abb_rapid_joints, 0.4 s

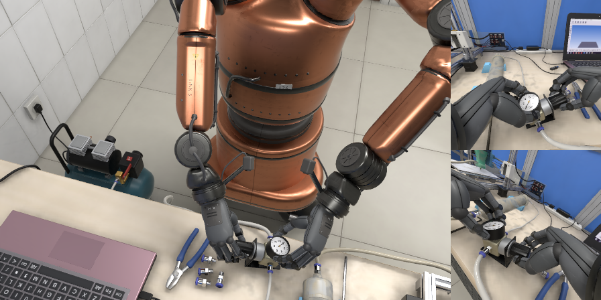R joints -13 84 -17 54 -99 -21 112, 672 65 47, -4 45 -89, 97 24 7, 20, tips 14 26 103, 19 60 105, 3 58 105, -11 54 102. L joints 37 74 36 79 -22 -6 11, 658 137 63, 20 -72 -66, -95 -30 3, 34, tips 12 -18 104, 17 -65 105, 3 -65 105, -10 -60 102. Torso joints 122. Camera 996 131 766, -60 -18 -78, -29 96 0
T_ROB_R: MoveAbsJ [-13.5,84.1,-16.6,54.1,-98.9,-20.7,111.9], vmax, fine, tool0;
T_ROB_R: g_MoveTo 20.2;
T_ROB_R: Set_thumb [14.4,26.1,103.2];
T_ROB_R: Set_index [18.6,59.7,105.3];
T_ROB_R: Set_middle [3.0,57.9,105.5];
T_ROB_R: Set_ring [-10.5,53.6,102.2];
T_ROB_L: MoveAbsJ [37.1,74.5,35.7,79.3,-21.6,-6.2,10.8], vmax, fine, tool0;
T_ROB_L: g_MoveTo 34.5;
T_ROB_L: Set_thumb [12.0,-17.9,104.1];
T_ROB_L: Set_index [17.3,-64.7,105.3];
T_ROB_L: Set_middle [3.2,-65.3,105.1];
T_ROB_L: Set_ring [-10.4,-60.0,102.4];
Set_torso [121.7];

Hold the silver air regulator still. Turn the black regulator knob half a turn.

T_ROB_R: MoveAbsJ [-6.4,82.7,-5.6,61.8,-63.2,-25.1,55.5], vmax, fine, tool0;
T_ROB_R: g_MoveTo 5.6;
T_ROB_R: Set_thumb [16.4,54.9,89.3];
T_ROB_R: Set_index [16.6,37.6,97.3];
T_ROB_R: Set_middle [3.7,46.5,101.1];
T_ROB_R: Set_ring [-10.5,53.5,102.2];
T_ROB_L: MoveAbsJ [37.1,74.7,35.8,79.0,-21.7,-5.9,10.8], vmax, fine, tool0;
T_ROB_L: g_MoveTo 19.4;
T_ROB_L: Set_thumb [14.5,-51.6,90.2];
T_ROB_L: Set_index [17.3,-43.2,100.1];
T_ROB_L: Set_middle [3.9,-53.8,101.7];
T_ROB_L: Set_ring [-10.4,-59.8,102.4];
